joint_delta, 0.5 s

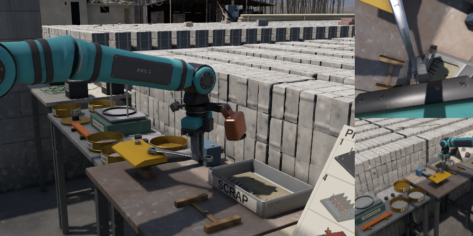R joints -12 12 91 0 76 65, 766 146 112, 2 1 -100, 81 59 2, 16. Camera 252 -833 511, 40 88 -25, 91 -42 -1

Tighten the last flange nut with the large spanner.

R513423595497500802484
